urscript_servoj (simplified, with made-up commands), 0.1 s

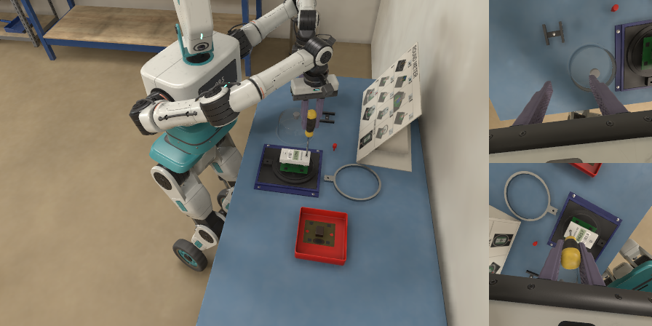R joints 117 -1 -91 61 -65 101 -66, 467 44 234, 0 0 -100, -76 -65 0, 29. L joints 125 67 -97 126 -63 102 -96, 320 270 181, 0 0 -100, 38 -92 0, 73. Torso joints 322. Base. Camera 829 -788 1057, -40 53 -75, 82 56 -5
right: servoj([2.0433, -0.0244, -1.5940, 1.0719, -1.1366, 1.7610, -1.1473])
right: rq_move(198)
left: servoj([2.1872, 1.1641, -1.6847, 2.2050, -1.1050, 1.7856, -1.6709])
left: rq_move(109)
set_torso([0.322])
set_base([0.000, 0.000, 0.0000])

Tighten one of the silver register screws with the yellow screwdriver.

right: servoj([2.0733, -0.0227, -1.6571, 1.0822, -1.0824, 1.7209, -0.7275])
right: rq_move(255)
left: servoj([2.1852, 1.1642, -1.6861, 2.2051, -1.1074, 1.7839, -1.6717])
set_torso([0.323])
set_base([0.000, 0.000, 0.0001])
